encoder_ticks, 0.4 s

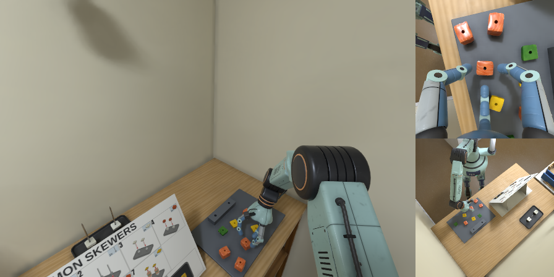R joints 17 46 88 22 60 -24, 493 -70 51, -17 37 -91, 97 -8 -21, 51, tips 0 -34 147, 30 18 147, -27 16 146. Torso joints 317. Base. Camera 57 191 738, 87 -19 -47, -21 -98 0
2238,2574,3053,2302,2730,1771,51,0,-34,147,30,18,147,-27,16,146,317,0,0,2048

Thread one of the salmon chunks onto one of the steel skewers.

2239,2565,3056,2314,2747,1595,52,0,-34,147,29,17,147,-30,17,147,317,0,0,2048
